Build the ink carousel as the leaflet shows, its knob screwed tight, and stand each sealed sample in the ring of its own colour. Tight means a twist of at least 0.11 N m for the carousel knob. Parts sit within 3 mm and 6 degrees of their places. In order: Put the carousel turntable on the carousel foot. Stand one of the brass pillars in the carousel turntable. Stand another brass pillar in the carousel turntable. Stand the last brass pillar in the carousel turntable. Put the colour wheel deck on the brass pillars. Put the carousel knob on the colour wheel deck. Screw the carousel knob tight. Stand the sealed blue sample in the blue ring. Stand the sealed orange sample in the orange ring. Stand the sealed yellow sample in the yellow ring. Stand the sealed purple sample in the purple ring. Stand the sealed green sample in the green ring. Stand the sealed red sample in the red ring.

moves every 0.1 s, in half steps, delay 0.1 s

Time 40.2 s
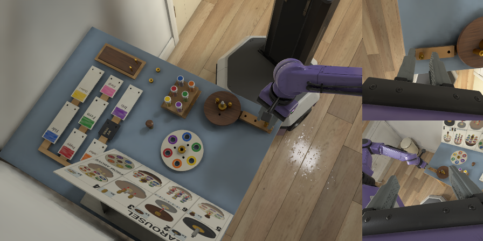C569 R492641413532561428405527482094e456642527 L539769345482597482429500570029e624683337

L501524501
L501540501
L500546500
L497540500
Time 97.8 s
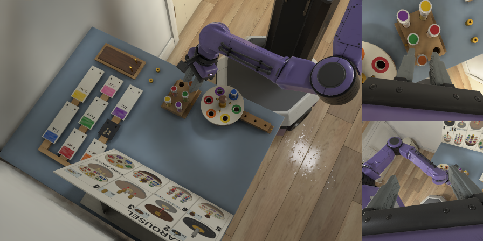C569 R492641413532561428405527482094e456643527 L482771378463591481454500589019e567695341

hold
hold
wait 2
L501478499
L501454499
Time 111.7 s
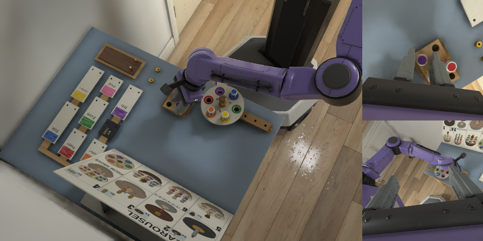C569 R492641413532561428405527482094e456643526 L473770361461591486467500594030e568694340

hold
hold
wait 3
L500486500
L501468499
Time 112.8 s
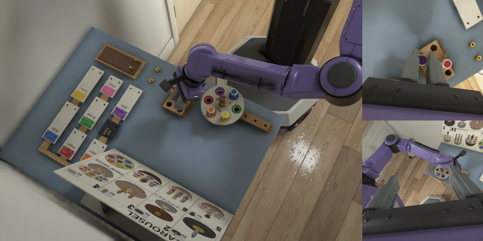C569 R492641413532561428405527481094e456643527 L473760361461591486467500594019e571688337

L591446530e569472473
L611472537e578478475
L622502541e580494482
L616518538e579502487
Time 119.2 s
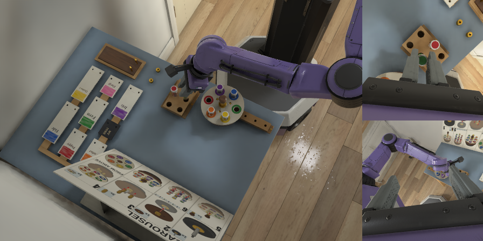C569 R492641413532561428405527481094e456643527 L478758370459591495489500599019e575685336

L586406469501496499500
L601418464501494499500
L612444461499494499500
L618472460499494499500e633484495
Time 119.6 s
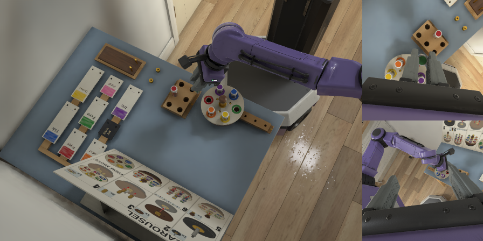C569 R492641413532561428405527481094e456643527 L495741364459591494486500599019e592677332

L619504459500494497500e636502506
L612528461501494499500
L586554469501494499500
L554574481500494500500
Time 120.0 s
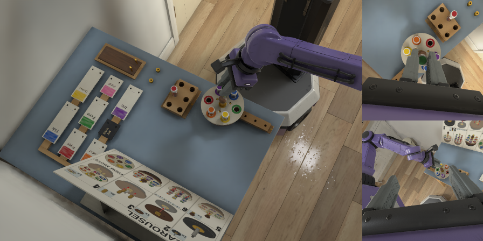C569 R492641413532561428405527481094e456643527 L513743357459591493483500599019e613678334

L525572493
L508560497499496499500
L501534499
hold
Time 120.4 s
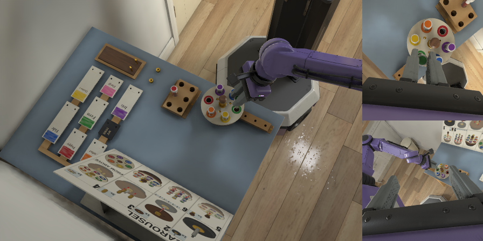C569 R492641413532561428405527482094e456642527 L516754356460591491481501598019e615681334

L501504501
hold
hold
hold
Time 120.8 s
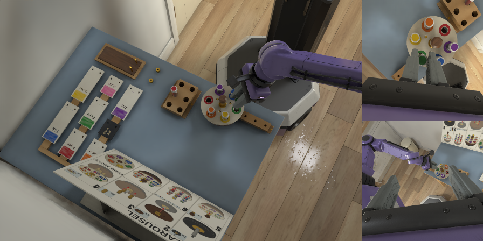C569 R492641413532561428405527482094e456642527 L517755357460591491480501598019e614681334

L500510500
L500524500
L500542500
L500552500
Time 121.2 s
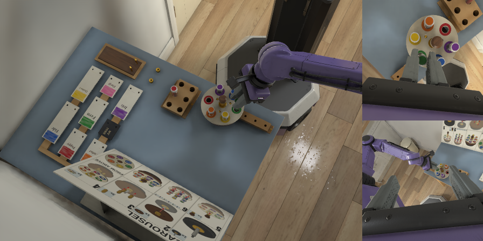C569 R492641413532561428405527482094e456642527 L517758357460591491480501598019e614682334

L500546500
L500532500
hold
L500506500
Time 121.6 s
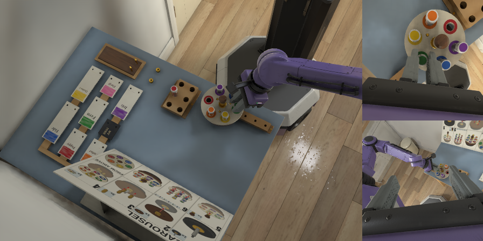C569 R492641413532561428405527482094e456642527 L516764356460591491480501598019e612684334

hold
hold
hold
L500502500500500500514
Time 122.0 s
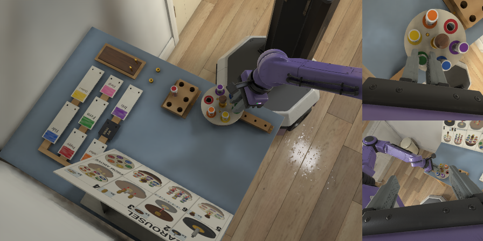C569 R492641413532561428405527482094e456642527 L516764357460591491480501598022e612684334

L500502500500500500508
L500500500
hold
hold
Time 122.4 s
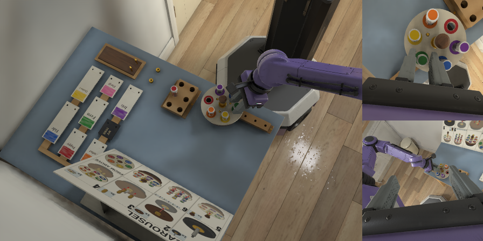C569 R492641413532561428405527482094e456642527 L516765357460591491480501598027e612684334

hold
L500480500
L500458500
L500418500
L497392500500500500503
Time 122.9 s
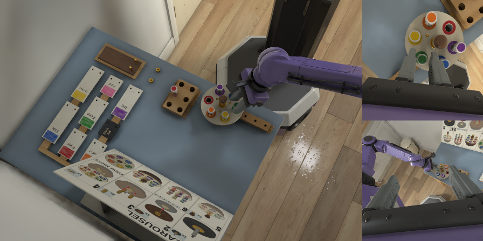C569 R492641413532561428405527482094e456642527 L516759356460591491480501598027e614682334

L484386500
L464402498
L427440495e434492487
L393476494e400502483
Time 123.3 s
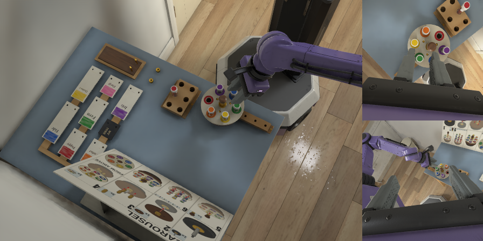C569 R492641413531561428405527482094e456642527 L509741356460591491480501598030e611677333

L371502495501498501500e373510489
L366512504e371512498
L374514528
L387516558
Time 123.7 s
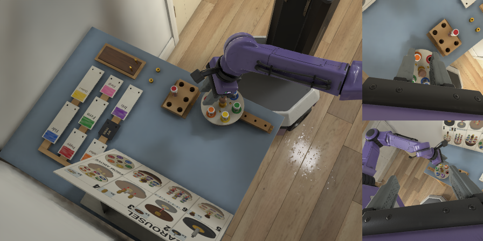C569 R492641413531561428405527482094e456642527 L490743356460591492480500598030e590679332

L397516583499498501500
L407520594
L420534584
L440550567500498503500
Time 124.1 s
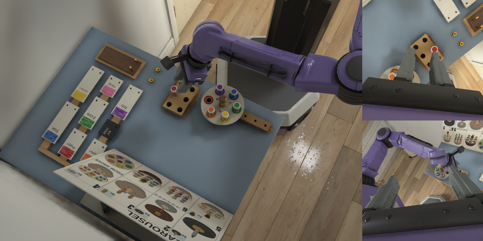C569 R492641413531561428405527482094e456642527 L473746370460591491479500598030e569681337

L466572539
L487586518
L499582504
L500564500
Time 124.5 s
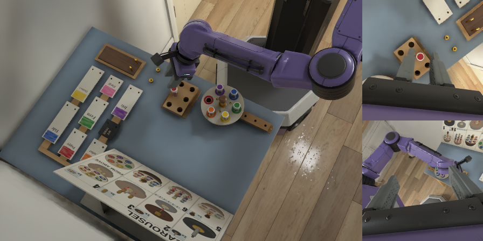C569 R492641413531561428405527482094e456642527 L469759375459591491478500598030e563688341

L500538500
hold
hold
hold
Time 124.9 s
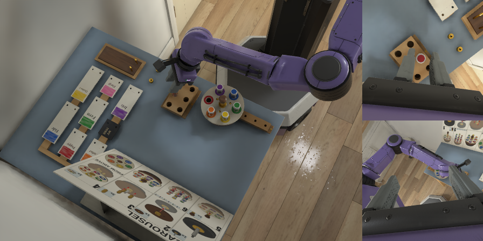C569 R492641413532561428405527482094e456642527 L469764375459591491478500598030e562690342

hold
L501508499
L500518500e499516504
L500530500e500522506
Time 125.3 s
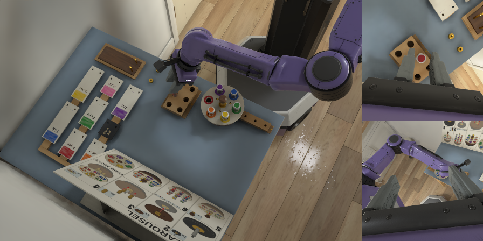C569 R492641413532561428405527482094e456642527 L469765375459591491478500598030e562691342

L500532500
L501530499
L501522499
hold
